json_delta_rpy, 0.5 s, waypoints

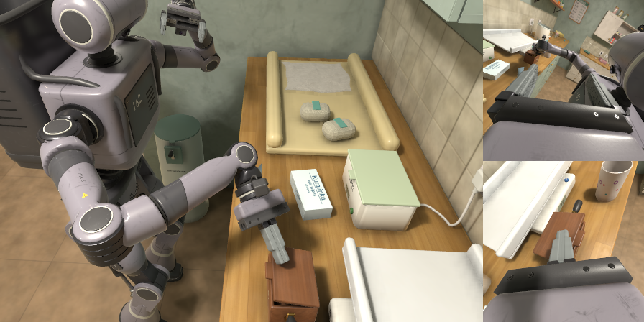R 544 -428 130, 46 -68 -57, -83 -55 -1, 0. L 253 105 361, 22 -97 -7, -94 -23 27, 94. Camera 507 -830 708, -8 76 -65, 99 10 0

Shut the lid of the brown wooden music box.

{"right": {"position": {"x": -2.9, "y": -0.2, "z": -27.2}, "rotation": {"roll": 0.0, "pitch": 0.1, "yaw": 0.0}}, "left": {"position": {"x": 0.1, "y": 0.0, "z": 0.0}}}
